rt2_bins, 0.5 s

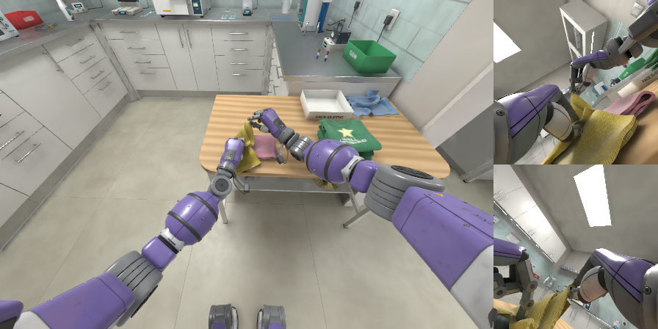R 687 -18 917, 62 67 -41, 27 31 91, 0, tips 15 38 125, 16 53 126, 6 45 63, -10 43 56. L 630 16 841, 81 -21 -55, -53 14 -84, 0, tips 16 -39 123, 16 -58 124, 7 -45 63, -10 -43 56. Base. Head 0 52. Camera 161 0 1310, 62 0 -78, 0 -100 0

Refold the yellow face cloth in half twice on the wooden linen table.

0 126 127 130 130 128 125 255 128 128 128 128 128 128 128 128 128 128 128 128 128 128 132 128 128 124 255 128 127 128 129 129 128 128 128 128 128 128 128 128 128 128 128 128
